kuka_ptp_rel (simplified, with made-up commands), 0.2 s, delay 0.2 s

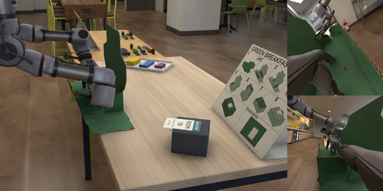R joints -4 7 79 76 -82 -76, 307 -105 836, -23 54 -81, 41 81 42, 29, tips 56 104 74, 30 143 97, 5 153 102, -20 144 98, -44 121 86. L joints -10 -3 94 36 -75 -81, 330 142 815, 2 -3 -100, -28 96 -3, 96, tips 15 13 122, 26 -106 124, 5 -106 125, -11 -40 66, -27 -37 60. Torso joints 628. Base. Camera 157 -1343 1345, 26 90 -35, 96 -28 1

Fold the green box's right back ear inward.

R: PTP_REL {A1 -0.86, A2 -0.13, A3 0.79, A4 -0.60, A5 2.06, A6 -4.16}
R: SET_little({little_x 0.1, little_y 0.4, little_z 1.2})
L: GRIP(89.0)
